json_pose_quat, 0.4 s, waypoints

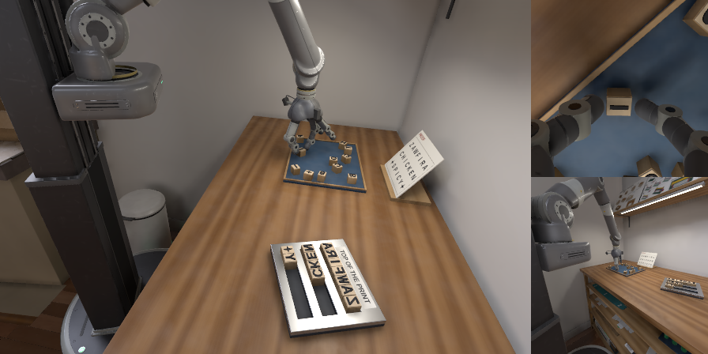R 610 65 45, 5 2 -100, 90 42 5, 30, tips 0 -28 176, 30 125 157, 0 26 178, -30 125 157. Base. Camera 282 -809 484, 19 83 -53, 98 -20 5
{"arm": {"position": [0.610, 0.065, 0.045], "rotation": [0.015, 0.537, 0.843, 0.021], "gripper": 0.030, "thumb": [0.000, -0.028, 0.176], "index": [0.030, 0.125, 0.157], "middle": [0.000, 0.026, 0.178], "ring": [-0.030, 0.125, 0.157]}, "base": [0.000, 0.000, 0.000]}

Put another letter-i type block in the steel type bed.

{"arm": {"position": [0.610, 0.065, 0.042], "rotation": [0.016, 0.537, 0.843, 0.021], "gripper": 0.018, "thumb": [0.000, -0.022, 0.176], "index": [0.030, 0.124, 0.157], "middle": [0.000, 0.021, 0.178], "ring": [-0.030, 0.124, 0.157]}}
